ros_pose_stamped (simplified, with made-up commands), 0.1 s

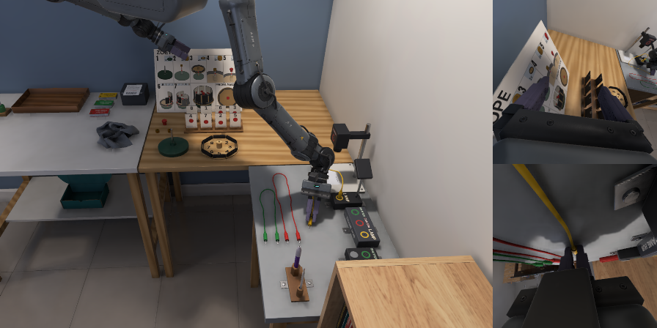R -8 -576 18, -66 -17 -73, 25 -97 0, 10. L 398 217 293, 39 -76 -52, -85 -51 10, 94. Base. Camera -847 -777 897, 69 37 -62, 49 -87 2
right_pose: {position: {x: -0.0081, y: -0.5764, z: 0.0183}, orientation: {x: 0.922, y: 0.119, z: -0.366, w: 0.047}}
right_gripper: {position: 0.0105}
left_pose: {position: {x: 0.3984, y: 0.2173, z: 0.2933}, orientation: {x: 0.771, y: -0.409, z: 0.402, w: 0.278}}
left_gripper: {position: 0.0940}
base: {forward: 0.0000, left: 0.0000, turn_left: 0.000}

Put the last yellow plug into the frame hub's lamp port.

right_pose: {position: {x: -0.0090, y: -0.5781, z: 0.0284}, orientation: {x: 0.924, y: 0.111, z: -0.361, w: 0.062}}
right_gripper: {position: 0.0001}
left_pose: {position: {x: 0.3982, y: 0.2176, z: 0.2934}, orientation: {x: 0.771, y: -0.409, z: 0.401, w: 0.278}}
